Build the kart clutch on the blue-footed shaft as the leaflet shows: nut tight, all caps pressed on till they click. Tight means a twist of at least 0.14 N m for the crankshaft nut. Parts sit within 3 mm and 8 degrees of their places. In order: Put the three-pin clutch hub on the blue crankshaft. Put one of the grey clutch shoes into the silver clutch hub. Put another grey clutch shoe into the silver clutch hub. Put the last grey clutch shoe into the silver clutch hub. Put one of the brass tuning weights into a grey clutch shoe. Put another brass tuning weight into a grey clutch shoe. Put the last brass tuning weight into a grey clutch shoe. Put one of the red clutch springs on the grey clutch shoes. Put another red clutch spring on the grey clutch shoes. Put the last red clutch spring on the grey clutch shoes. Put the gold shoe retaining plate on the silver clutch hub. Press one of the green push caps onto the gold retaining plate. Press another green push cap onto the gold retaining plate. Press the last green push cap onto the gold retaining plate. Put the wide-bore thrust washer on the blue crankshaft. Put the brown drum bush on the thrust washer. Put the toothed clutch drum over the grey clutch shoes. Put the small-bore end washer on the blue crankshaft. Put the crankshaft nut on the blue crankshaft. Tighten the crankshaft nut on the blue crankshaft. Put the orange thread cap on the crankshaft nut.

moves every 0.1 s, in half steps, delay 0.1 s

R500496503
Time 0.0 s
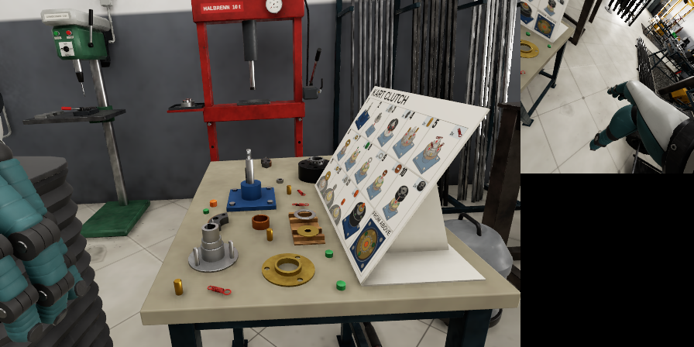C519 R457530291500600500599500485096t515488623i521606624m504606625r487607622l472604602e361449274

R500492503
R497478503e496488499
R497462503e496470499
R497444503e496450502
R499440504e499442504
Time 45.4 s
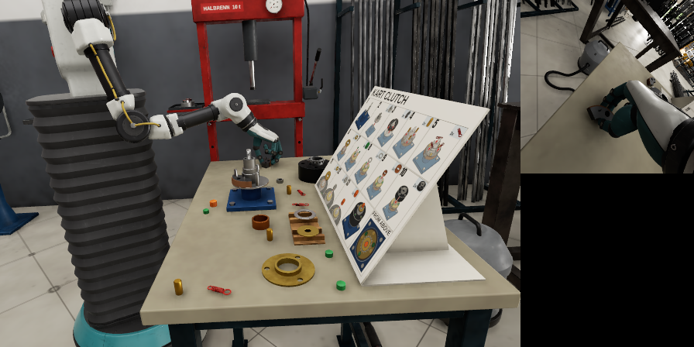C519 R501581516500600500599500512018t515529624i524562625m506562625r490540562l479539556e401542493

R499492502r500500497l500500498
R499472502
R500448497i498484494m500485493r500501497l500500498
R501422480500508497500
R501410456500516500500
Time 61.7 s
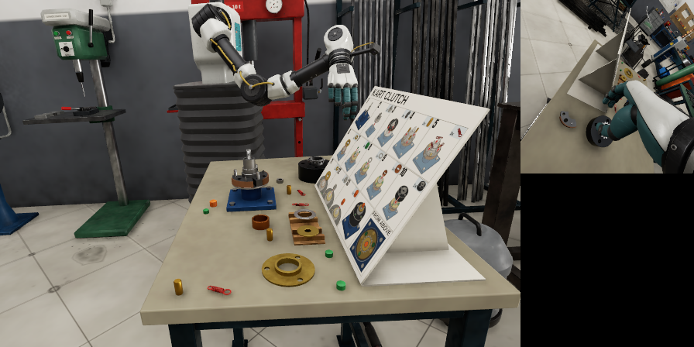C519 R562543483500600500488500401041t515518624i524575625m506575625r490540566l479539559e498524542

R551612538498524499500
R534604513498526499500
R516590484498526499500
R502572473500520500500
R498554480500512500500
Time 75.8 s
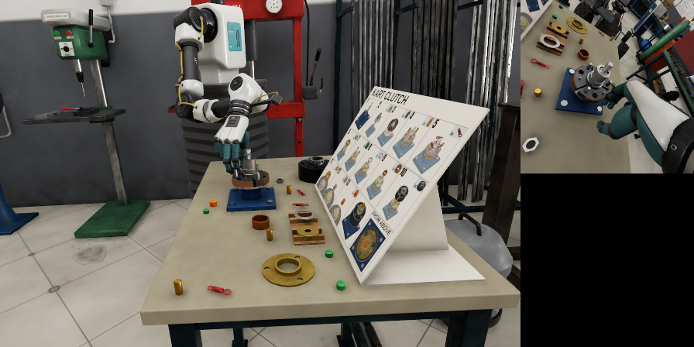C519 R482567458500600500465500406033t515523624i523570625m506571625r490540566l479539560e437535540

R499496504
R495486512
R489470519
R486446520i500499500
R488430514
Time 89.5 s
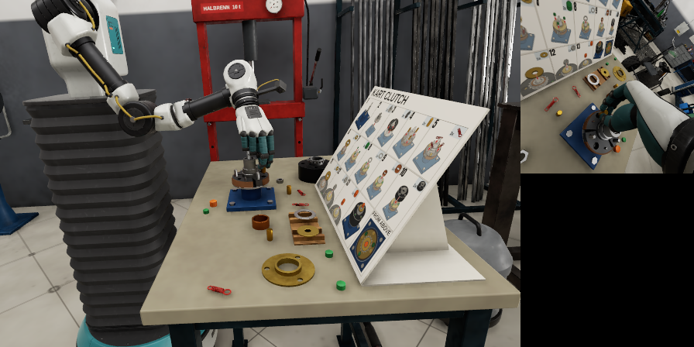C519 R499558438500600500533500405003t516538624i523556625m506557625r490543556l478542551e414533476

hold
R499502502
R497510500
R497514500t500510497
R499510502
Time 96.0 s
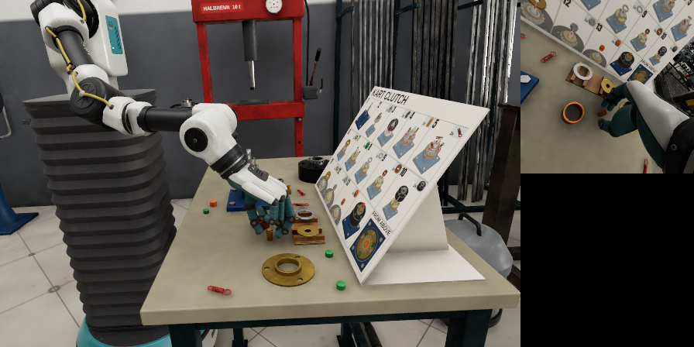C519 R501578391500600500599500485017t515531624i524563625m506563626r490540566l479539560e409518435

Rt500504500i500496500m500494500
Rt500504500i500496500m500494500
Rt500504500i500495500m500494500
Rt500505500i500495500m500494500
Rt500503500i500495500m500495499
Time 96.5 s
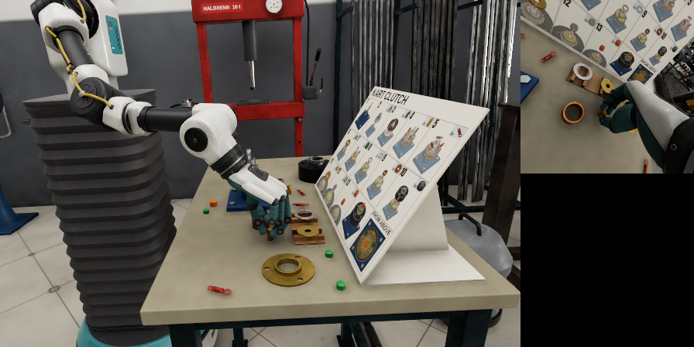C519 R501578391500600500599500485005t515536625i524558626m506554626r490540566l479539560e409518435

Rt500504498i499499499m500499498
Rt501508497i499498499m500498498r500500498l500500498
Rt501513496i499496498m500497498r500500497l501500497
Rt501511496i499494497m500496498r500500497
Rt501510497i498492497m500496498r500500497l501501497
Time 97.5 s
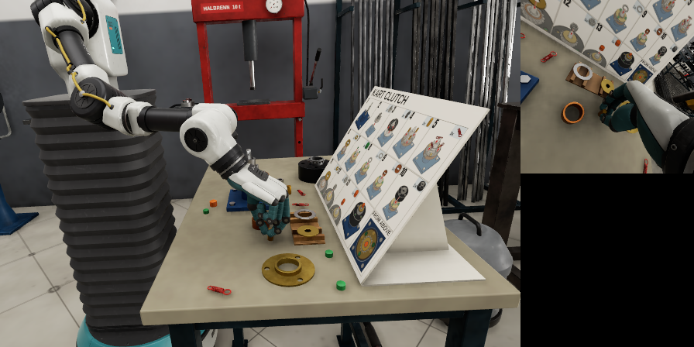C519 R501578391500600500599500485001t515539624i524558625m506551624r490540559l479540554e409518435

R497454503498498499500
R488438508498488499500
R476434519500474500500t502510497r500501499l500501498
R460434532502456501500
R450436541502442501500
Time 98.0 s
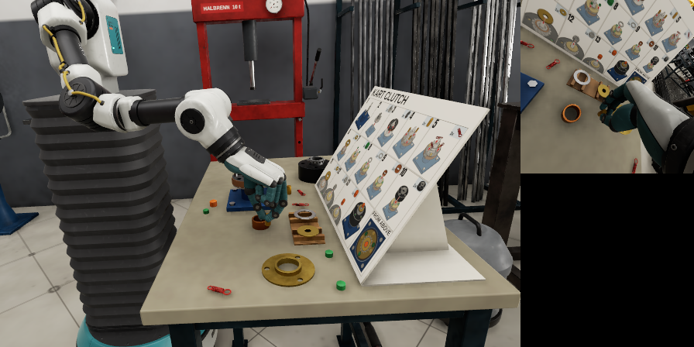C519 R499567393500600499600500495000t515539624i524558626m506551625r490541557l478541551e401517428

R443438546500432500500i498491497m500499499r499501499
R442438547501430498500
R442436547503430500500
R443438546502430501500
R451444542502438501500
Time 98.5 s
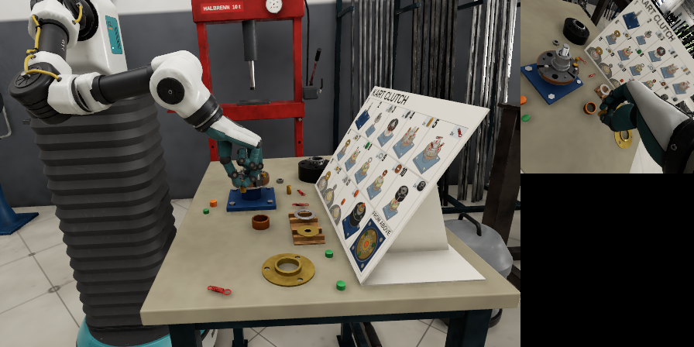C519 R486553404501600499588500548000t515539624i524558626m506551625r490542556l478542551e389506415

R458452538502448501500
R465462528502460501500
R475472521502470501500
R485482511503482500500
hold
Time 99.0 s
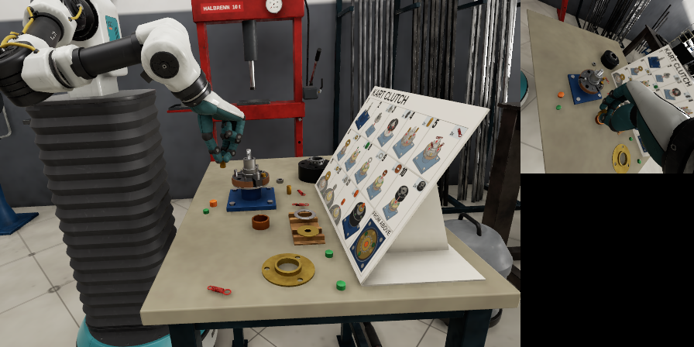C519 R477544411500600500565500576000t515539624i524558626m506551625r490542556l478542551e387499411

hold
hold
hold
B500499501
B498498503
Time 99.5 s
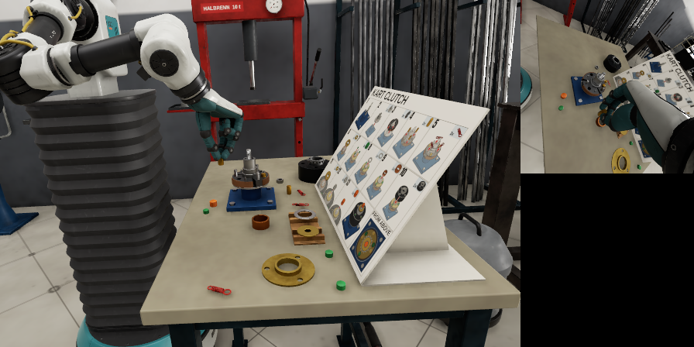C519 R477544411500600500564499577000t515539624i524558626m506551625r490542556l478542551e387499410

B496495507
B494492512
B493489516
Rt503509497i498490496m500500501r500501500 B491486519
B489484523
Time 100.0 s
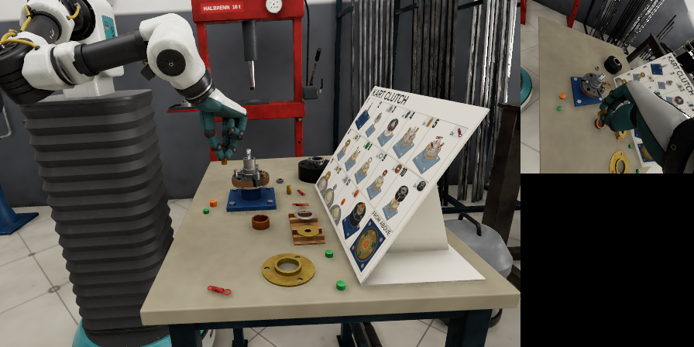C519 R479544411500600500561499580000t515539624i524558626m506551625r490543556l478542551e389499407

B487481527
B485479531
B483476534
B482475537
B481472540
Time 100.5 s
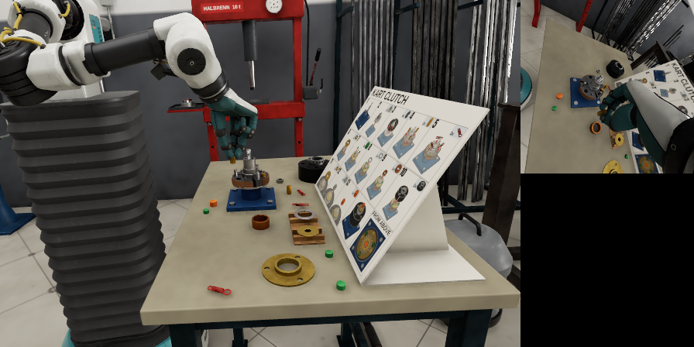C519 R485544414500600500551500586000t515539624i525558625m506551626r490543556l478542551e396499399

B481470542
B479468545
B478467547
B477465550
B477465550
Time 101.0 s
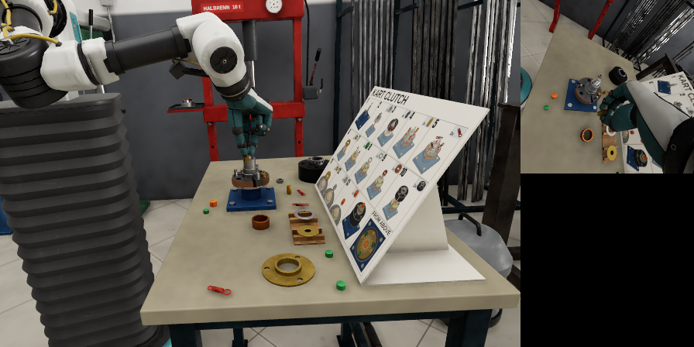C519 R493544418500600501535499594000t515539624i525558625m506551626r490543556l478542551e407499388

B476464551
B475463553
B475462554
B475462554
B475461555
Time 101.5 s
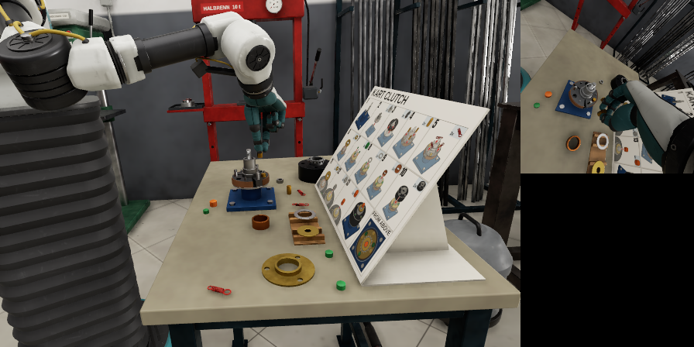C519 R499544423500600500518499598000t515539624i525558625m506551626r490543556l478542551e421499378

B475461555
B476462553
B475462553
B476464551
B477465550
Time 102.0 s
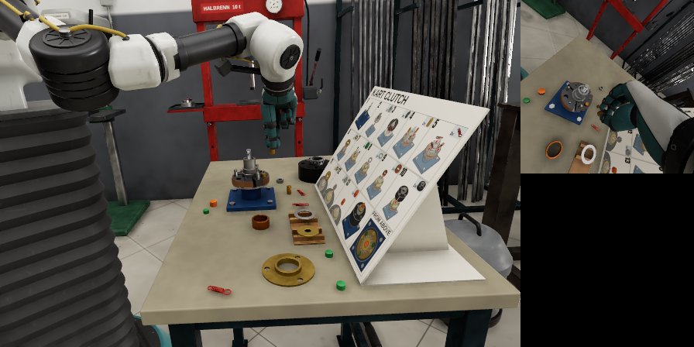C519 R506544430500600501499499600000t515539624i525558625m506551626r490543556l478542551e438499371

B478466549
B478468546
B479469544
B481471541
B482473538
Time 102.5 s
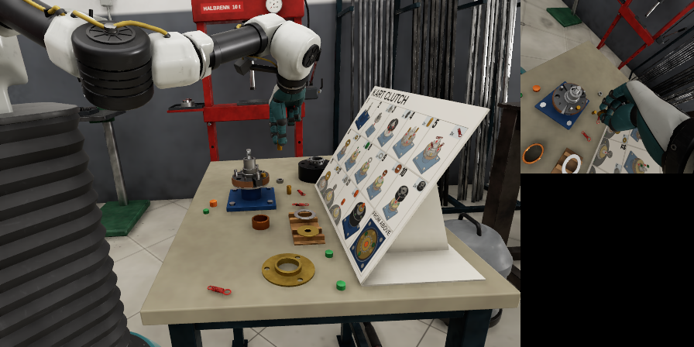C519 R511544437500600501483499598000t515539624i525558625m506551626r490543556l478542551e453499368

B483475536
B484477533
B486480529
B488482526
B490485522
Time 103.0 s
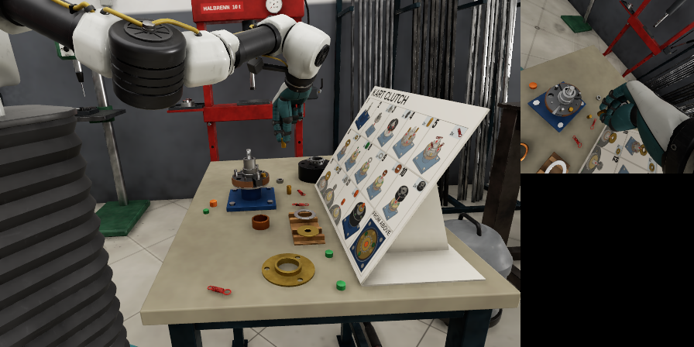C519 R513544442500600501472499596000t515539624i525558625m506551626r490543556l478542551e463499367

B491487518
B493491514
B495493510
B497496506
hold
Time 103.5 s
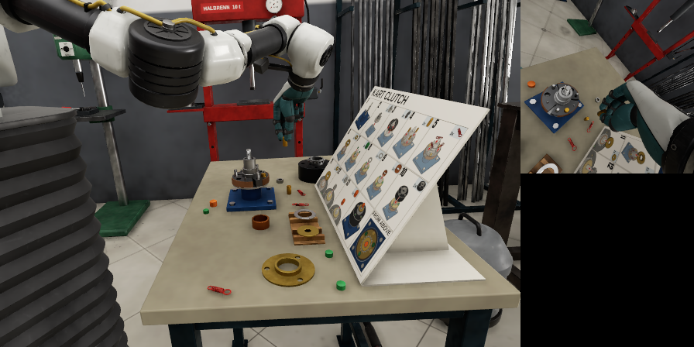C519 R514544445500600501467499594000t515539624i525558625m506551626r490543556l478542551e468499367

hold
R484484497500486500500
R468470491500472500500
R449458483500454500500
R433460477500444500500
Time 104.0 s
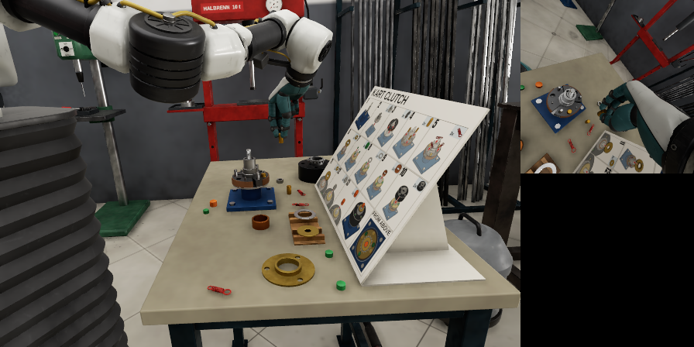C519 R509540444500600500452500588000t515539624i525558625m506551626r490543556l478542551e469496366

R414472472500434500500
R402486470500428500500t504509497i497490496m500500499
R400504470500426500500
R411518472499428502500
R437542481499434502500
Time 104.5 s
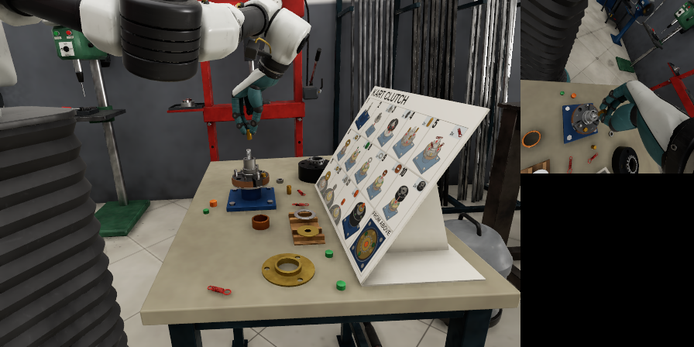C519 R488538437501600501413500549000t516539624i524558625m506551625r490543556l478542551e469491361

R464564490499440502500
R483572499499458502500
R492570501499476502500
R496562499498490499500
R496550499
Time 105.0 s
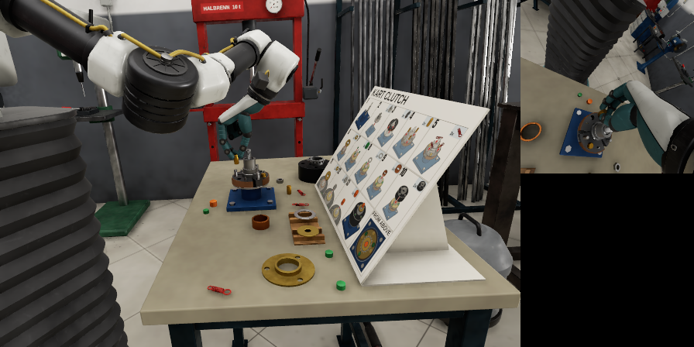C519 R484554436500600500402500519000t516539624i524558625m506551625r490543556l478542551e462510371

R496530499t503508498i498492498m500501501
Rt503506498i498493498
Ri498492497
hold
Rl500500501
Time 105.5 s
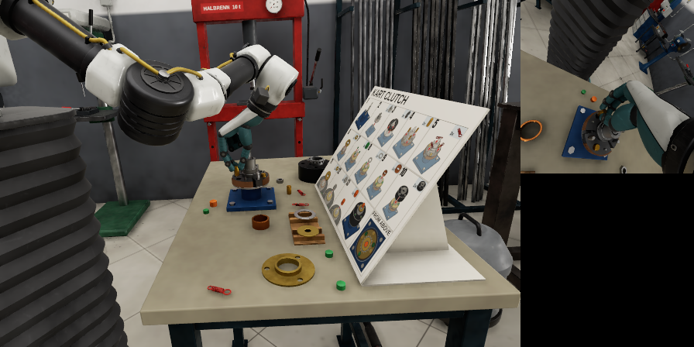C519 R483558435500600500402500519001t516539624i524558626m506551625r490543556l478542551e460513372

hold
R499498502
R500504500
R500510500
R498512499
R497510500
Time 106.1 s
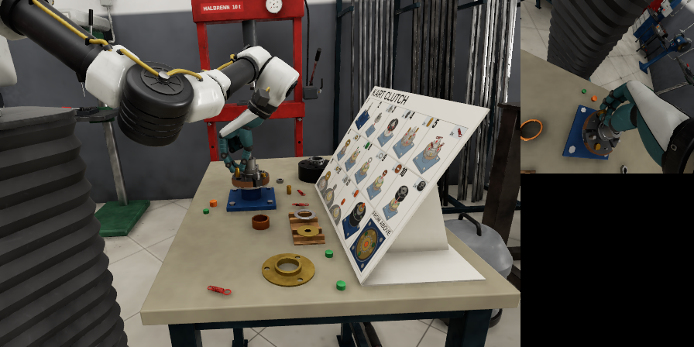C519 R484560435500600500402500519001t516539624i524558625m506551625r490543556l478542551e460514372

R497506500
hold
Rt502508497
Rt502509497i498492497l501500500
Rt502510497i498491497m500500499
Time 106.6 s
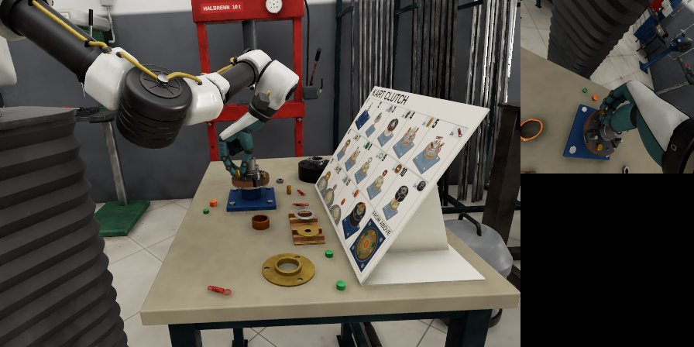C519 R484561435500600500402500519001t516538624i524558625m506551625r490543556l478542551e459514373

hold
R497500497
Rm500500501
R498500499
R502500501
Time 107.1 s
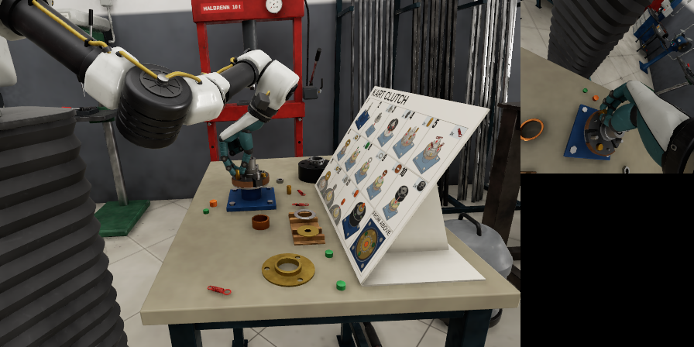C519 R484561435500600500402500519001t515539624i524558625m506551625r490543556l478542551e459514372

hold
R499500504
hold
R496500505
R496500502
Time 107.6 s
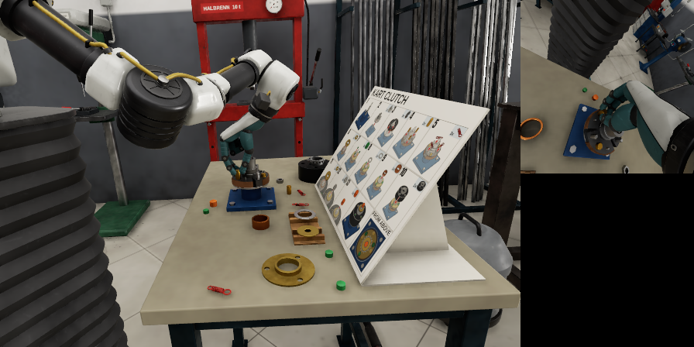C519 R484561435500600500402500519001t515539624i524558625m506551625r490543556l478542551e459515373

R494500500
R494500498
hold
R497500497
hold
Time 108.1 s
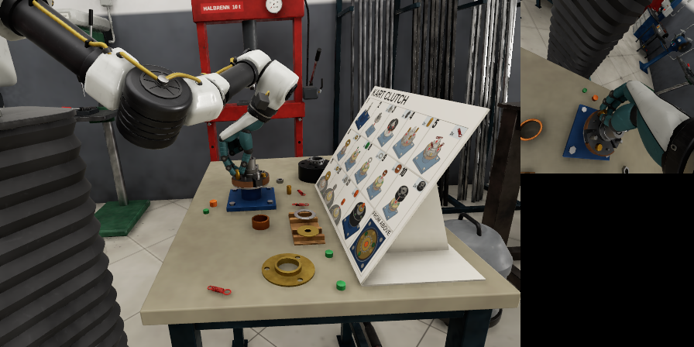C519 R483561435500600500402500519001t515539624i524557625m506551625r490543556l478542551e459514373

R498500499
R499502502
hold
hold
R498500499
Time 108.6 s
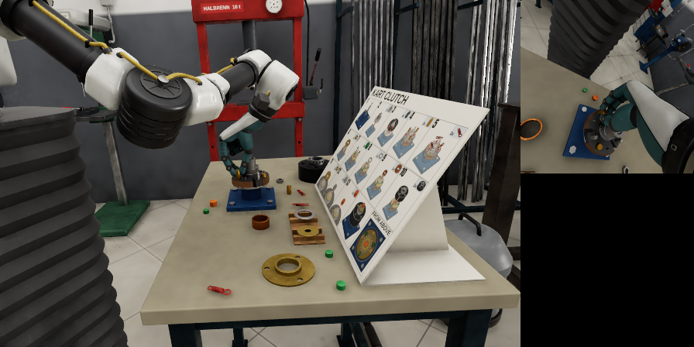C519 R484561435500600500402500519001t515539624i524557625m506551625r490543556l478542551e459514373

hold
hold
R497500497
R497500495
R498500496
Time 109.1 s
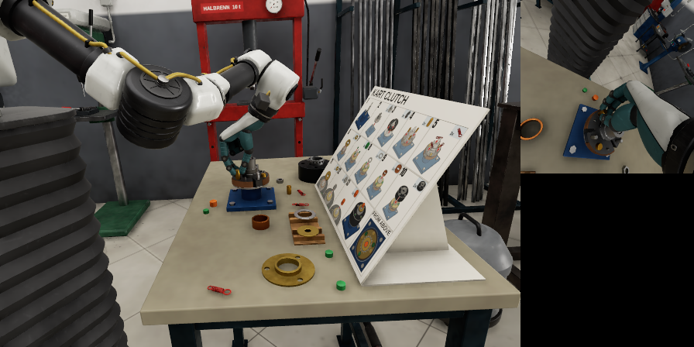C519 R484561435500600500402500519001t515539624i524557625m506551625r490543556l478542551e459514372

R501500498
R502500501
R502500504
R500500506
hold
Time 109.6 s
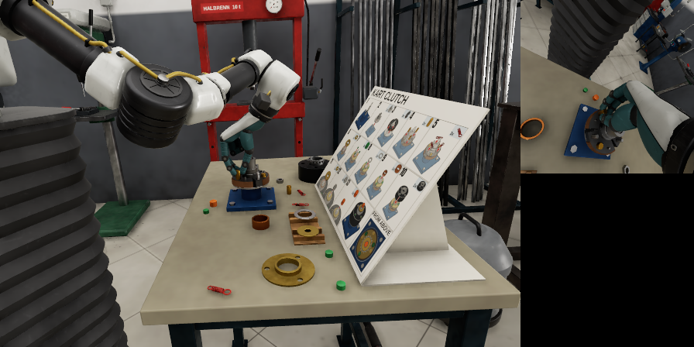C519 R484561435500600500402500519001t515539624i524558625m506551625r490543556l478542551e459514373

R496500505
R495500506
R493500505
R493500502
R493500499t501509497
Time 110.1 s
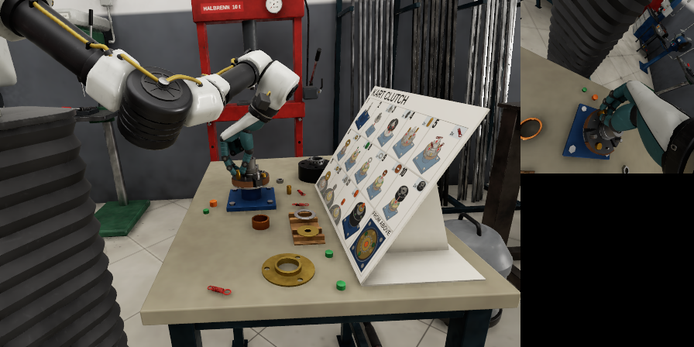C519 R484561436500600500402500519001t515539624i524558625m506551625r490543556l478542551e459515374

R491500498
R494498498
R495496496
R500496494
R501496496
